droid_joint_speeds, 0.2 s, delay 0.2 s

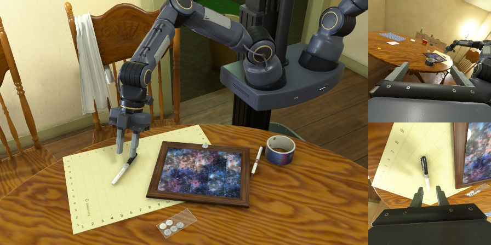R joints -70 -42 -114 68 -51 50 1, 236 -798 71, 27 -35 -90, 78 62 0, 33. L joints 5 25 -4 116 75 73 53, 425 45 209, 12 -99 -7, -96 -13 26, 110. Torso joints 382. Camera 1018 -1019 779, -70 37 -61, 48 88 -2

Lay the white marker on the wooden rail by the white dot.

[-0.18, -0.23, -0.11, -0.20, -0.12, -0.06, -0.03, 0.70, 0.00, 0.00, 0.00, 0.00, 0.00, 0.01, 0.00, 0.00, 0.000]
